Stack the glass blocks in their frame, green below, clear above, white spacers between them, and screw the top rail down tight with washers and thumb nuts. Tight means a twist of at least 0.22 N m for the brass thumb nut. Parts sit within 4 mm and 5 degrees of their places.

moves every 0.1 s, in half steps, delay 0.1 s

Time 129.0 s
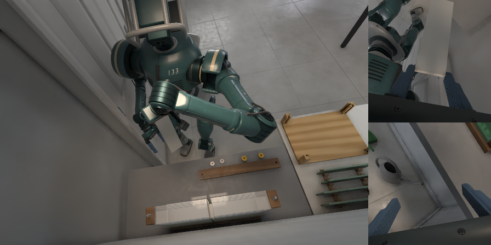C560 R422761354543569442479445419110e392717460 L455637333467589531421492439052e534632314

L535462450511464511500
L540468441509464511500
L542472435509464511500
L545478427509462513500
L547482421507462514500
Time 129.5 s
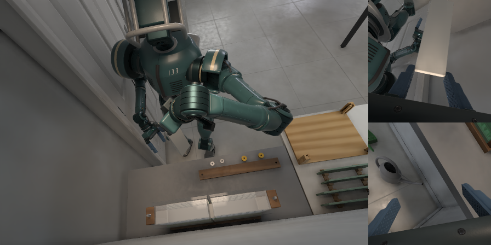C560 R422761354543569442479445419110e392717460 L465627320449582526446493416052e547633319

L550484417505464514500
L550484415505464512500
L552484413507462513500
L552486413507462514500
L552486413505462514500
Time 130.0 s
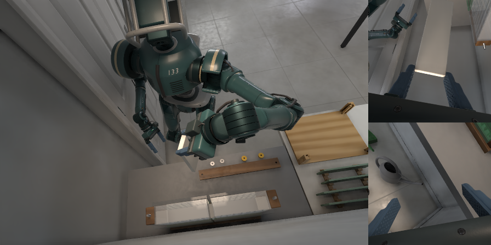C560 R422761354543569442479445419110e392717460 L478622298432573511478494403052e557636324

L552486411505464514500
L546488409505468512500
L538494404505474508500
L526498404502484504500
L514504413500494502500
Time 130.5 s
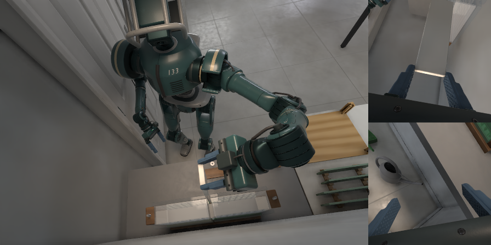C560 R422761354543569442479445419110e392717460 L492619274424564493509499400052e558636325

L504510442
L500514474
L500510494
L500504500
hold
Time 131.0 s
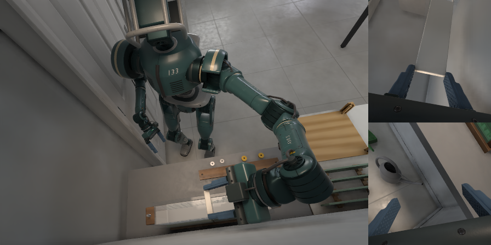C560 R422761354543569442479445419110e392717460 L494621261423563491512499401052e551635321

hold
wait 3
L500498502
hold
hold
hold
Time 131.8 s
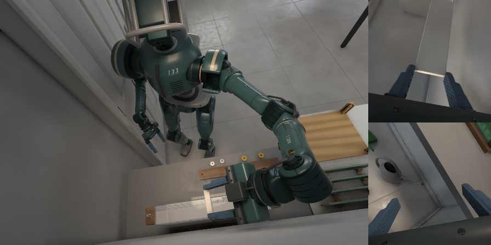C560 R422761354543569442479445419110e392717460 L494621261423563491511499401052e551635321

L498506498
L496512498500500498500
L498514498
L500514500
L500512500
L500510500
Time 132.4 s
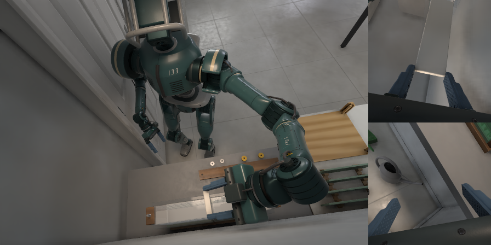C560 R422761354543569442479445419110e392717460 L493624261424564491511499401052e552636322

hold
hold
hold
L500516502
L498536502500500498500
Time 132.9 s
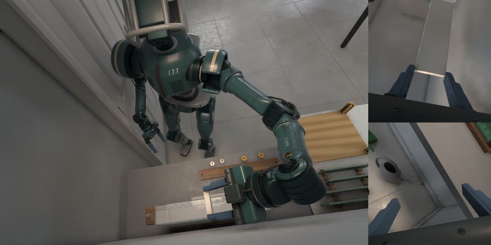C560 R422761354543569442479445419110e392717460 L493625260424564491511499401052e553637322

L500550500
L500556500
L500566500502500500500
L500572500
L502576500
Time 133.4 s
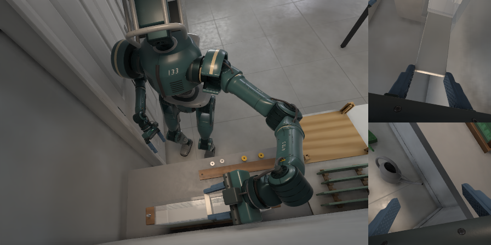C560 R422761354543569442479445419110e392717460 L493638261424565491511500401052e558643324

L502574502
L500572502
L500570500
L500556500
L500538500
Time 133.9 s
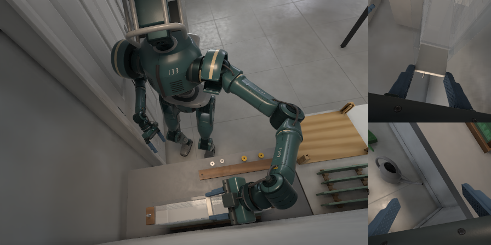C560 R422761354543569442479445419110e392717460 L493658261424565491511500401052e563651328

L500524500
L500518500
L502510500
hold
hold
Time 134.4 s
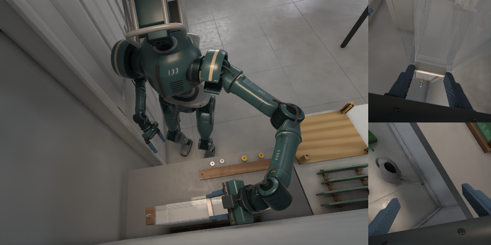C560 R422761354543569442479445419110e392717460 L493665261424565491511500401052e564653330

hold
L500500500500500500515
L500500500500500500512
hold
hold
hold
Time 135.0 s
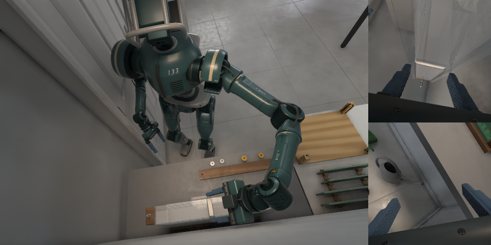C560 R422761354543569442479445419110e392717460 L493665261424565491512500401064e565653330

hold
L497468508498506498500
L495442518496514494500
L492458532495524492500
L491492542493532489500
L491510546493536487500
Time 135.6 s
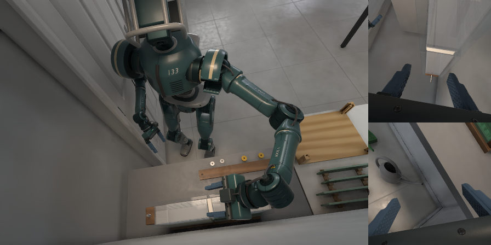C560 R422761354543569442479445419110e392717460 L492657265427568499499497400064e562651328

L491512547491536487500
L489514547491538487500
L491514547493538486500e496492496
L491512546493536486500
L493512546491536487503
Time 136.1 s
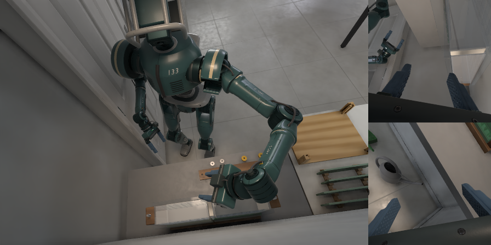C560 R422761354543569442479445419110e392717460 L489661278438577516465491407064e561650326

L493512546491536487500
L493514546493536487500
L493512546493538487500
L493514544493538487500
L493514540491536487500
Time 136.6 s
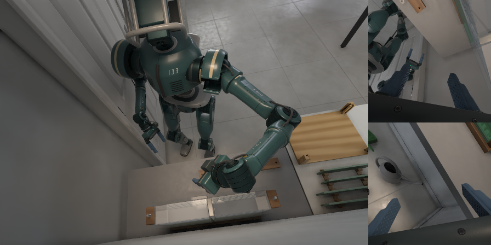C560 R422761354543569442479445419110e392717460 L487664290455585527435490424067e559649325

L493514538491536489500
L494514536491538489500
L494516532491538491500
Re500500498 L490518529488538493500e490490493
L490520525488536493500e492484495
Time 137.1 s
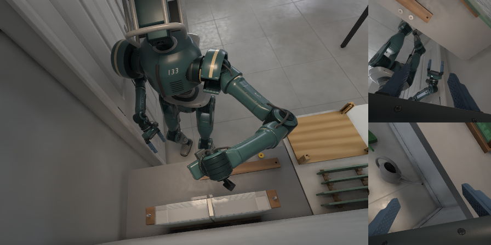C560 R422761354543569442479445419110e392717460 L486668299474591531413492451067e556649322

L493518522488536493500e492484495
L493520520488538495500e492486495
L491522515488538497500e492490495
L489522511488536499503
L489524507488536499500
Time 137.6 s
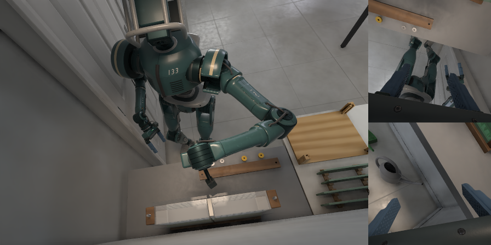C560 R422761354543569442479445419110e392717460 L483674304488596527402493484067e554646321

L489524507488536501500
L494516504492522501500
hold
L500500500500500500500
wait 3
L494510500494516502500
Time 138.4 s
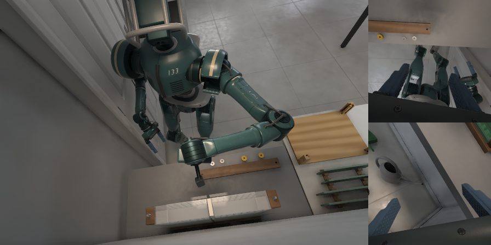C560 R422761354543569442479445419110e392717460 L482678305493597522400492505070e552647320

L488522499490530503500
L486528497488538503500
L488530495488538503500
L488530493488538505500
L486530495488536505500
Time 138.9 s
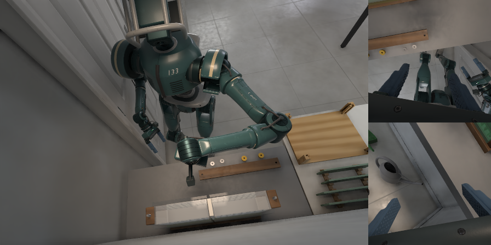C560 R422761354543569442479445419110e392717460 L479683305496599515405491530070e550649319

L486530495488536505500
L486532495486538507500
L486534495485536509500
L486538495485536509500
L486544497487534511500
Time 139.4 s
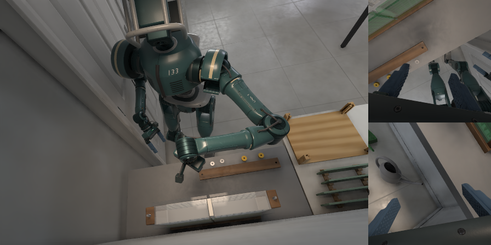C560 R422761354543569442479445419110e392717460 L475691303494600505421492561070e550653319

L486550499485534513503
L488554499485532515500
L488560501485532517500
L490566503487532519500
L490570505487530521500
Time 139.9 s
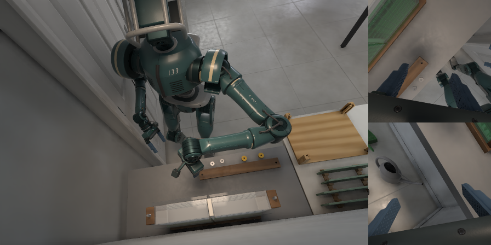C560 R422761354543569442479445419110e392717460 L472705303482598495444494583073e554659322

L489574507484528523500
L489578509486528525500e534520532
L491582511486526527500
L491584511488524529500
L493590516488522529500
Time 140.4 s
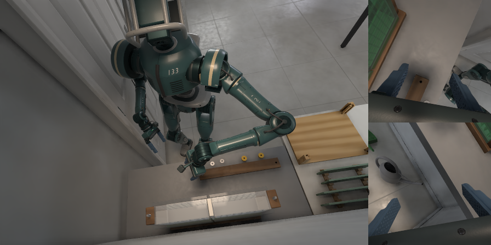C560 R422761354543569442479445419110e392717460 L469725305460591491469496595073e563666330

L495590514488520531500
L497578512492516528500
L497562510495512522500
L498536506495508512500
hold
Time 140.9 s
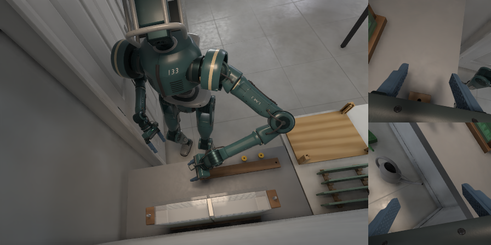C560 R422761354543569442479445419110e392717460 L467746308437577492487499599073e566673337

hold
hold
B499501500
B498504500
B496509500
B494514500
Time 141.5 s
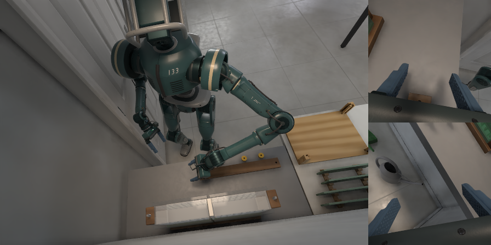C560 R423761354543569442479445419110e393717460 L468748308436576492488501599073e567674337

B491518500
B489522500
B487526499
B486529499
B485532499
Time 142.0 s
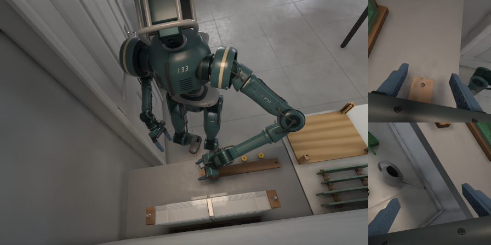C560 R434761356543569442479445419110e404717461 L479747310436576492488501599073e578674338

B483535500
B483536500
B482537499
B481539499
B481539499
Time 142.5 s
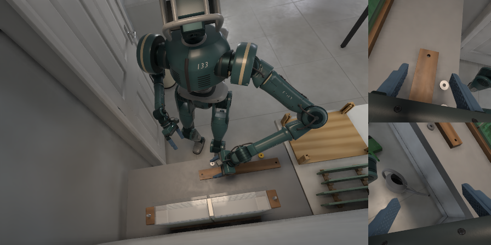C560 R454761358543569442479445419110e424717464 L499747312436576492489501599073e598674340

B481538499
B482537499
B483536500
B484535500
B485532499
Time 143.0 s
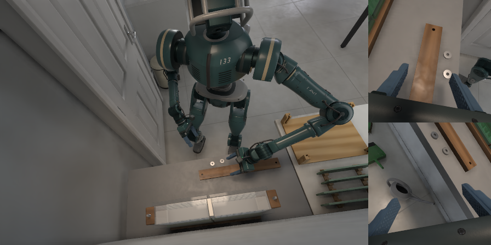C560 R476761361543569442479445419110e446717466 L521747314436576492489501599073e619674342

B486528499
B488524500
B490521500
B492517500
B494512500
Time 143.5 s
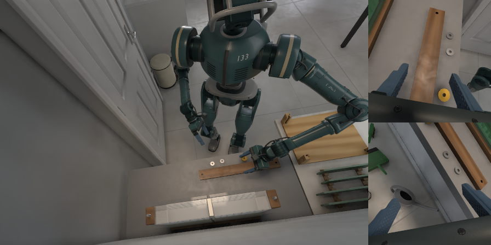C560 R492761362543569442479445419110e462717468 L537747316436576492489501599073e635674344

B496507500
hold
hold
hold
Le502508506
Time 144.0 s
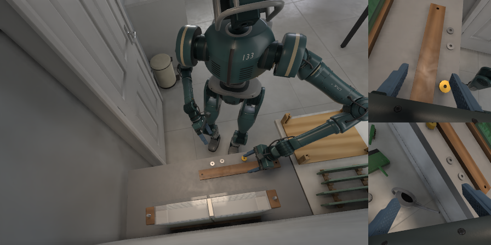C560 R496761363543569442479445419110e466717469 L540748316436576492489501599073e639674344

Le503520514
Le505530522
Le504534526
Le502534526
Le502536528
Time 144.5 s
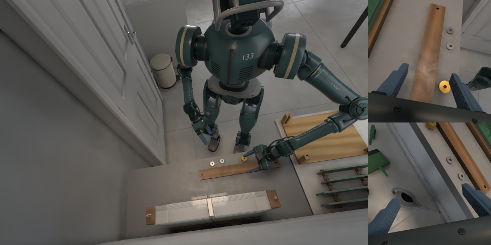C560 R496761363543569442479445419110e466717469 L540747316436576493489500599073e640679348

Le498540530
Le496540532
Le494542534
Le492546536
Le488548539
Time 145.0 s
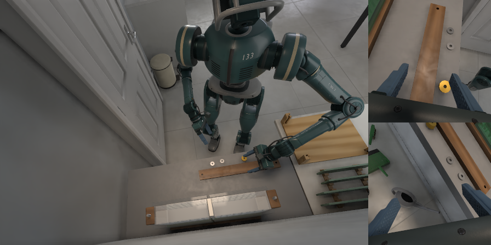C560 R496761363543569442479445419110e466717469 L540747316436576493489501599073e640689356

Le482550541
Le477552545
Le471554546
Le465556548
Le459554548
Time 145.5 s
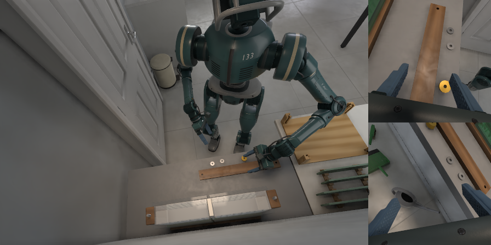C560 R496761363543569442479445419110e466717469 L540747316436576493489501599073e634703367

Le453552547
Le464536532
L500502500
hold
L500500500
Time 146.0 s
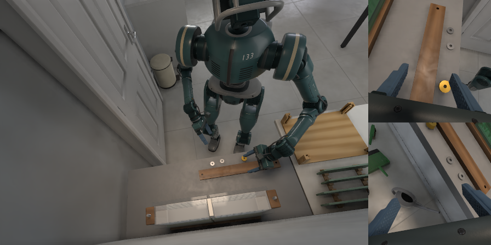C560 R496761363543569442479445419110e466717469 L540748316436576493489501599073e626713377

hold
L498502500
L486524499500498500500
L470550496
L462564496
L464564494500498500500
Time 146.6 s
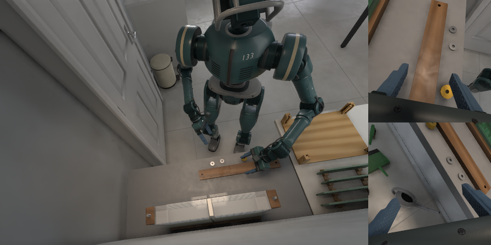C560 R496761363543569442479445419110e466717469 L536754316436576492488501599073e623715377

L472550496
L482534499
L488520499500500500500e482508503
L492514498
L496508498
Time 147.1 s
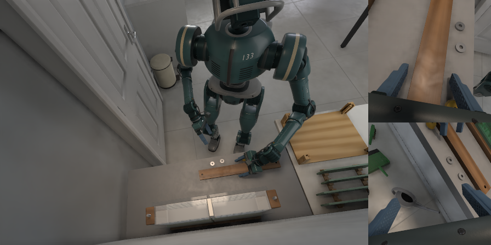C560 R496761363543569442479445419110e466717469 L530765315436576492488500599073e615719377

hold
hold
L500500500500500500468
hold
hold
hold
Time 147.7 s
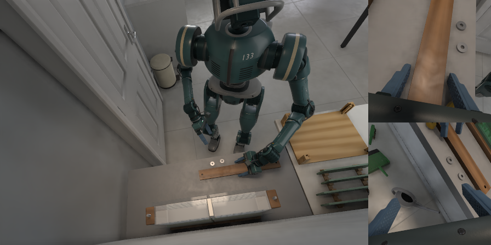C560 R496761363543569442479445419110e466717469 L530765315436576492488500599061e614719377

hold
hold
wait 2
L496462498
L492422494
L485398485
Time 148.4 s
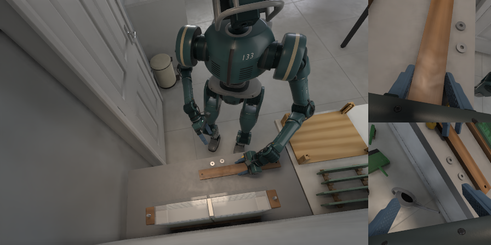C560 R496761363543569442479445419110e466717469 L530763315436576492488500599053e615719376

L477394481e486494459
L471390476e475494450
L469392476e469490444
L469394474
L467394474
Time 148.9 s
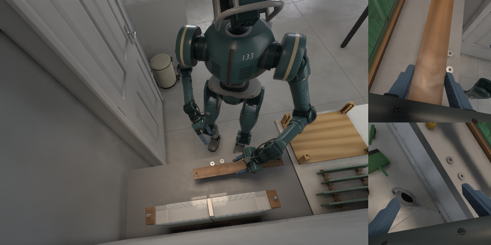C560 R496761363543569442479445419110e466717469 L524735310436577492488500599053e611716364

L465394474
L464392472
L466396470e444466433
L464396470e440460434
L462396470e440452436
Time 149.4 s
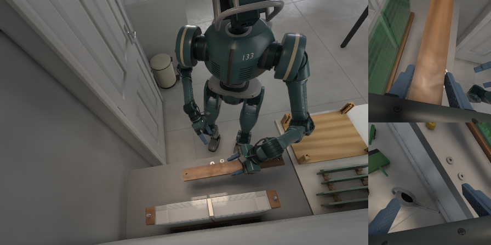C560 R496761363543569442479445419110e466717469 L516708303436577492488500599053e599709346

L460396468e440442436
L460400466e441436442
L458400465500500502500e453424441
L454402463e461412444
L452404461e455412453
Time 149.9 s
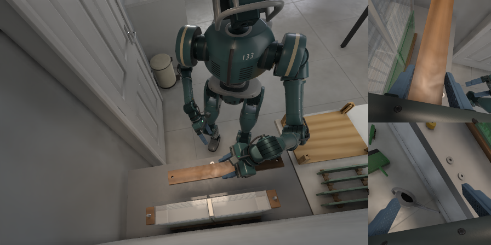C560 R496761363543569442479445419110e466717469 L505681294436577492488500599053e584692329

L450406459e442412465
L449410455
L455424441
L466440428498500502500
L485466417
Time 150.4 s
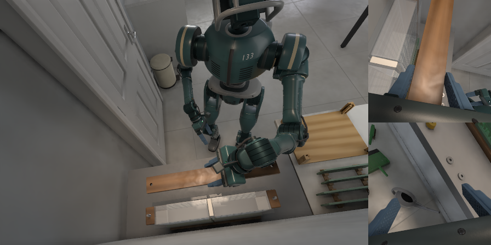C560 R496761363543569442479445419110e466717469 L492658282436577493488500599053e570668320

L499488412
L509506418
L508514436
L506518462
L503516482
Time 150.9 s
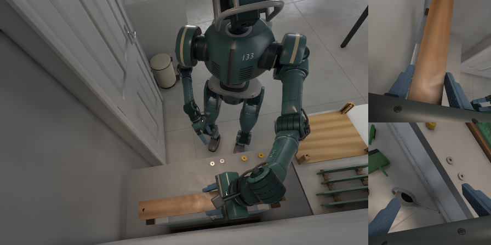C560 R496761363543569442479445419110e466717469 L491654262435576493489500599053e564651319

L502512494
L502504498500500500500
hold
L500500500
hold
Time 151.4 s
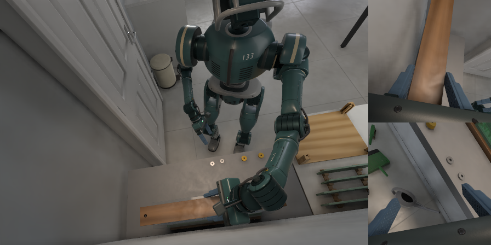C560 R496761363543569442479445419110e466717469 L492656260436576492488500599053e564651319

L498504502
L498506502
L500506502
L500506500
L500506500
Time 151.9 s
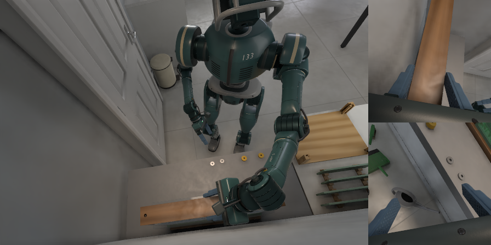C560 R496761363543569442479445419110e466717469 L491658260436576492488501599053e564652319

L500504500
hold
hold
L500508500
L500516500
L502520500
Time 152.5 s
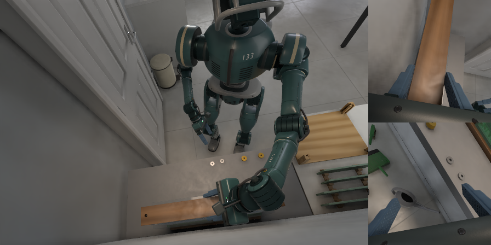C560 R496761363543569442479445419110e466717469 L491659260436576492488501599053e564653319

L502516500
L502514500
L500510500
L500508500
L500506500
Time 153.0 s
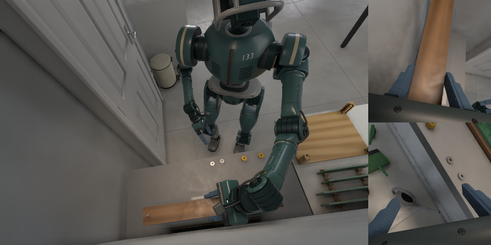C560 R496761363543569442479445419110e466717469 L492664260435576492488500599053e566657319

hold
hold
L500502498500500500517
hold
L500500500
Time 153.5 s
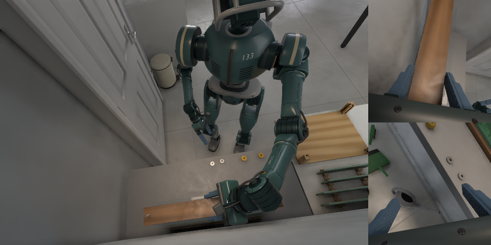C560 R496761363543569442479445419110e466717469 L492665260436576492488501599057e566657319

hold
hold
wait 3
L500502500
hold
hold
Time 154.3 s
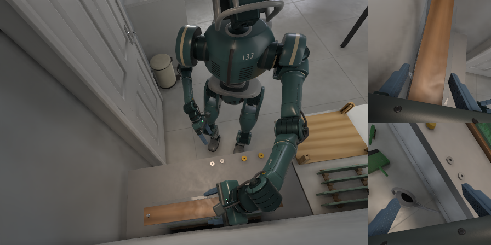C560 R496761363543569442479445419110e466717469 L492665260436576492488500599070e566657319

hold
L511466511e500494498
L518440529500502500496
L510450567500506502500
L494484600500508502494
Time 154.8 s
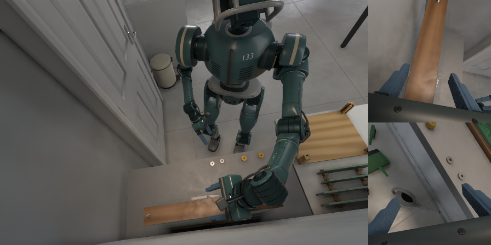C560 R496761363543569442479445419110e466717469 L494657264435576492489501599066e566656319

L487502615502510500500
L485506617502510500497e503558512
L487512615e511554513
L491522616502504500496e523546509
L500538608502498498500e538542508
